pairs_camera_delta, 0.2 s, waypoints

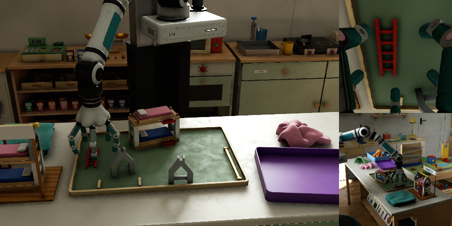R -240 107 1274, 0 90 43, 67 32 -67, 110, tips 0 -64 147, 60 -19 147, 37 51 147, -37 51 147, -60 -19 146. Base. Camera 703, 0 -90 -43

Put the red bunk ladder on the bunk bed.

position x=-3 y=+3 z=+0 rotation rx=+0.1 ry=-13.5 rz=-6.5 grip=+1 thumb thumb_x=+0 thumb_y=+0 thumb_z=+0 index index_x=+0 index_y=+0 index_z=+0 middle middle_x=+0 middle_y=+0 middle_z=+0 ring ring_x=-1 ring_y=+1 ring_z=+0 little little_x=+0 little_y=+0 little_z=+0
